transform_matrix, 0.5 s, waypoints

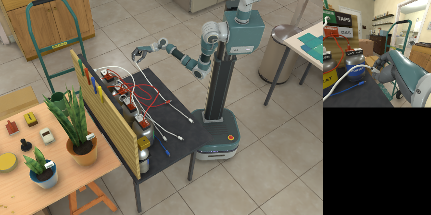R -120 -614 891, 48 -56 -68, -33 -83 45, 11, tips 14 33 125, 24 59 125, 6 59 125, -10 43 56, -22 42 50. Base. Camera 1500 -564 2334, -64 5 -77, 7 100 1
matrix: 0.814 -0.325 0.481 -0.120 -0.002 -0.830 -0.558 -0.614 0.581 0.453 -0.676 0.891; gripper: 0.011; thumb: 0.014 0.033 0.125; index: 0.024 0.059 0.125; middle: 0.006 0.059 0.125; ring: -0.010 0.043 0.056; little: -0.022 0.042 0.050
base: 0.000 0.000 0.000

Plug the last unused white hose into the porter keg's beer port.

matrix: 0.463 -0.762 0.453 -0.080 -0.124 -0.562 -0.818 -0.657 0.878 0.323 -0.355 0.935; gripper: 0.000; thumb: 0.017 0.055 0.116; index: 0.022 0.048 0.121; middle: 0.006 0.047 0.120; ring: -0.011 0.042 0.056; little: -0.021 0.042 0.050
